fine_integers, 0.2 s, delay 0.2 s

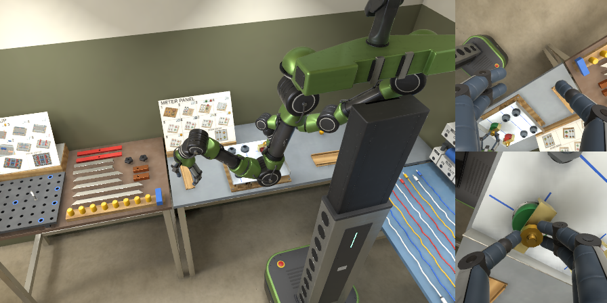R 416 141 114, 1 -1 -100, 80 60 0, 20, tips 0 -20 145, 12 16 146, -12 18 146. L 152 635 379, 0 0 -100, 67 74 0, 64, tips 0 41 145, 12 -40 146, -12 -40 146. Base. Camera -834 703 1423, 71 -17 -68, -25 -97 -2
41590,14138,11370,14013,27914,-57,1974,0,-1992,14500,1151,1610,14578,-1152,1774,14604,15165,63549,37867,-11308,-29284,36,6373,0,4096,14523,1151,-3988,14646,-1152,-3986,14637,0,0,0

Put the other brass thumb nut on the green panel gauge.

41613,14173,11272,26564,16780,-154,500,0,-1192,14300,1151,1193,14474,-1152,1166,14392,15164,63529,37877,-11304,-29275,37,6399,0,4121,14524,1152,-3968,14650,-1151,-3966,14641,12,9,-1
